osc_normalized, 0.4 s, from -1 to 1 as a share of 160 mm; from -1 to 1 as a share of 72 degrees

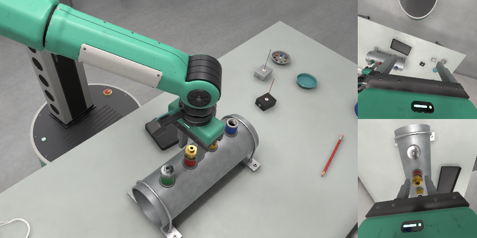R 753 -206 181, 0 0 -100, -100 10 0, 40. L 495 83 455, 0 0 -100, 0 100 0, 110. Camera 970 -554 789, -37 51 -78, 77 63 4

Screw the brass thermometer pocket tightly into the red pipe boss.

[0.007, 0.002, 0.003, 0.001, 0.003, 0.672, 0.27, 0.000, 0.000, 0.000, 0.000, 0.000, 0.000, -1.00]
